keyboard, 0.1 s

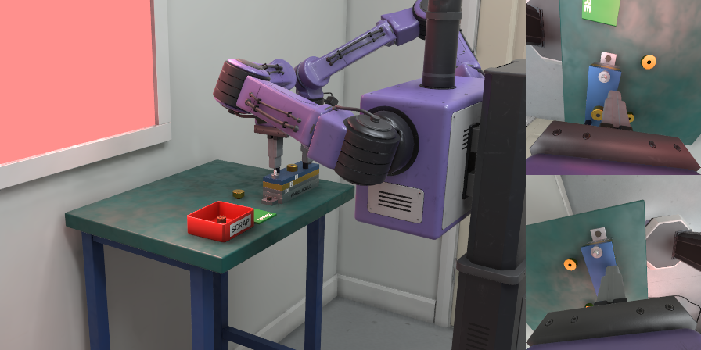R 117 449 1664, -1 100 1, 83 1 -56, 0. L 33 450 1616, -1 100 1, -83 -1 56, 0. Base. Camera 538, 0 29 96, 100 -1 0

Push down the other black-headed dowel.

-
